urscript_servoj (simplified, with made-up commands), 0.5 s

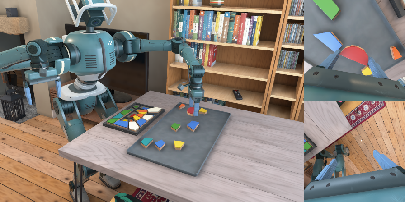R joints 124 96 -100 136 -74 109 -137, 260 -361 207, 0 0 -100, 0 -100 0, 110. L joints 97 44 -111 79 -82 75 -94, 540 289 61, 0 0 -100, -80 60 0, 87. Torso joints 261. Base. Camera 1280 -700 621, -67 63 -39, 67 74 2
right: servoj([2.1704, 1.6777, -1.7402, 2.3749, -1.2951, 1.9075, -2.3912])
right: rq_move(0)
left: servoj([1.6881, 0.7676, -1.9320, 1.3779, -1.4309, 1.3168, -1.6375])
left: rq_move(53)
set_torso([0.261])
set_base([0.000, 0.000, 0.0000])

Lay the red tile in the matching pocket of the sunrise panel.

right: servoj([2.1762, 1.6732, -1.7335, 2.3711, -1.2854, 1.9153, -2.3881])
left: servoj([1.7809, 0.7853, -2.0015, 1.7871, -1.4713, 1.2759, -0.2985])
left: rq_move(73)
set_torso([0.258])
set_base([0.000, 0.000, 0.0002])
